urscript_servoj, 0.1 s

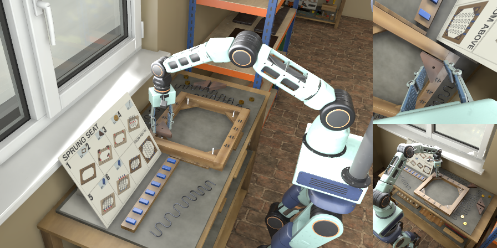R joints -9 58 -17 67 17 57 36, 661 -3 103, 0 -1 -100, 71 70 0, 56. Torso joints 410. Base. Camera 138 1141 1070, 27 -75 -60, -93 -38 5
servoj([-0.1624, 1.0202, -0.3040, 1.1690, 0.2993, 0.9896, 0.6270])
rq_move(151)
set_torso([0.410])
set_base([0.000, 0.000, 0.0000])

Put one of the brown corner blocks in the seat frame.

servoj([-0.1611, 1.0296, -0.3018, 1.1692, 0.3009, 0.9794, 0.6265])
rq_move(167)
set_base([0.000, 0.000, 0.0001])
